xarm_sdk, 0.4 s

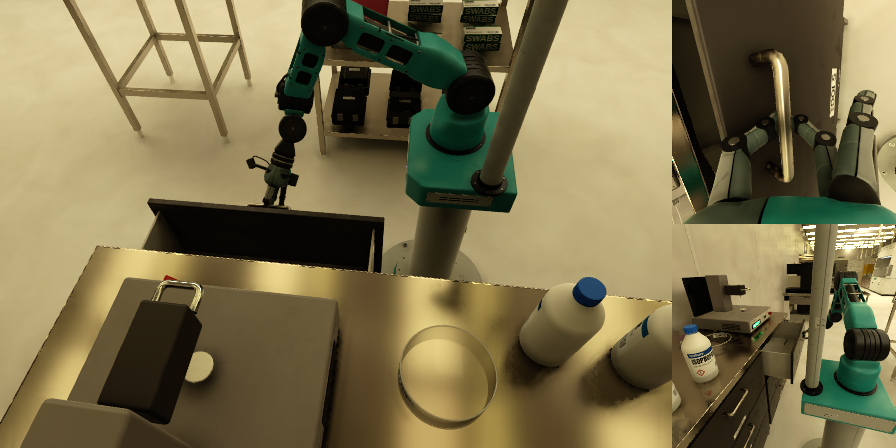R 508 266 178, 26 66 -70, -1 -73 -69, 0, tips 0 -6 120, 19 72 119, 0 0 120, -19 72 119. Camera 177 962 1103, 12 -58 -80, -99 -14 -5
arm.set_servo_cartesian([508.0, 266.4, 177.9, -135.6, -10.7, -10.9])
arm.set_gripper_position(0)
arm.move_thumb(0.0, -5.9, 119.7)
arm.move_index(19.3, 72.2, 119.2)
arm.move_middle(0.0, -0.2, 120.0)
arm.move_ring(-19.3, 72.2, 119.2)

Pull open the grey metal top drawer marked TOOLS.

arm.set_servo_cartesian([508.0, 162.6, 178.9, -135.7, -11.1, -10.8])
arm.move_thumb(0.0, 11.1, 109.4)
arm.move_index(19.3, 75.4, 117.3)
arm.move_middle(0.0, -23.1, 102.9)
arm.move_ring(-19.3, 75.4, 117.3)
